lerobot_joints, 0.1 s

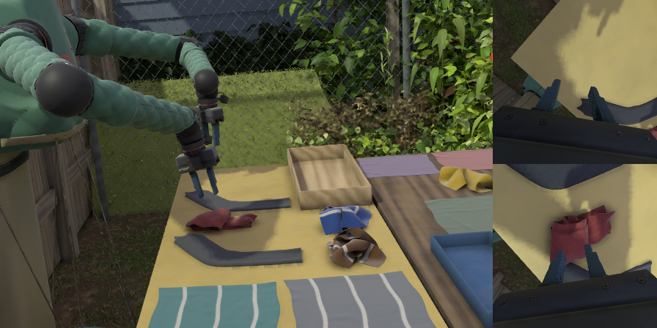R joints 83 62 -111 129 55 -69 -6, 588 -278 102, 21 -3 -98, 97 -13 21, 34. L joints 71 52 -92 128 70 -85 118, 560 169 142, 0 1 -100, 64 -77 -1, 50. Torso joints 787. Base. Camera 820 -2072 679, -6 96 -27, 100 4 -8
{"right_j1.pos": 82.6, "right_j2.pos": 61.7, "right_j3.pos": -111.3, "right_j4.pos": 128.7, "right_j5.pos": 55.5, "right_j6.pos": -69.3, "right_j7.pos": -6.4, "right_grip.pos": 31, "left_j1.pos": 71.2, "left_j2.pos": 51.8, "left_j3.pos": -92.1, "left_j4.pos": 128.4, "left_j5.pos": 70.0, "left_j6.pos": -84.5, "left_j7.pos": 117.9, "left_grip.pos": 46, "t1.pos": 786.9, "forward.pos": 0.0, "left.pos": 0.0, "turn_left.pos": 0.0}

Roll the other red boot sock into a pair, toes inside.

{"right_j1.pos": 80.7, "right_j2.pos": 61.9, "right_j3.pos": -110.6, "right_j4.pos": 130.4, "right_j5.pos": 52.2, "right_j6.pos": -71.6, "right_j7.pos": 3.4, "right_grip.pos": 31, "left_j1.pos": 71.2, "left_j2.pos": 51.8, "left_j3.pos": -92.1, "left_j4.pos": 128.4, "left_j5.pos": 70.0, "left_j6.pos": -84.5, "left_j7.pos": 117.9, "left_grip.pos": 46, "t1.pos": 786.9, "forward.pos": 0.0, "left.pos": 0.0, "turn_left.pos": 0.0}
